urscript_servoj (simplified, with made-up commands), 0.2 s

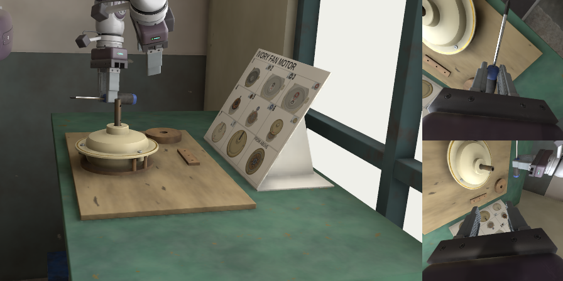R joints 10 -5 69 82 61 51 -63, 415 -96 1088, 15 66 -74, -15 75 64, 55. L joints 7 31 38 103 41 18 -21, 367 184 946, -5 -21 -98, -45 88 -16, 24. Torso joints 840. Base. Camera 199 -1208 1238, 29 92 -27, 96 -29 6
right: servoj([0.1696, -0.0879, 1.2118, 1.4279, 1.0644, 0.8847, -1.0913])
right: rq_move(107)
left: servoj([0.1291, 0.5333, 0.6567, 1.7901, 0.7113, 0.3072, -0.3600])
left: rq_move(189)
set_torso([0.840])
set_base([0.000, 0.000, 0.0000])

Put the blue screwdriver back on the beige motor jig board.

left: servoj([0.1183, 0.6551, 0.5393, 1.8552, 0.6582, 0.2203, 0.0170])
left: rq_move(255)
